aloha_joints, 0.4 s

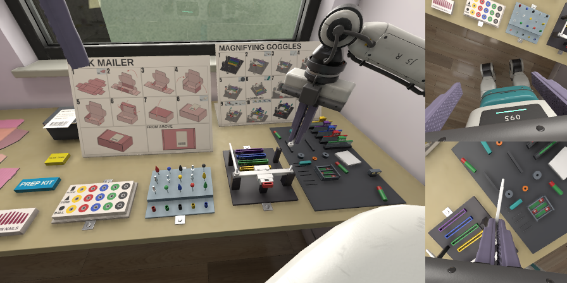R joints 84 90 -64 114 -84 106 -80, 345 -449 102, 3 -2 -100, -96 -27 -3, 5. L joints 156 11 -105 76 -27 107 -114, 304 27 386, 0 0 -100, 0 -100 0, 128. Torso joints 221. Base. Head -33 40. Camera 141 -47 416, 64 -42 -64, -55 -84 0
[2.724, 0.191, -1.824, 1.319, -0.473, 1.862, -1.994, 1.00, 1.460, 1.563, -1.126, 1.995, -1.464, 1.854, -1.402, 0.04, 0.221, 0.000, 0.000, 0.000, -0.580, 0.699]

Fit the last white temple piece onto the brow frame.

[2.724, 0.191, -1.824, 1.319, -0.473, 1.861, -1.994, 1.00, 1.443, 1.572, -1.089, 2.158, -1.425, 1.836, -1.880, 0.00, 0.221, 0.000, 0.000, 0.000, -0.579, 0.698]
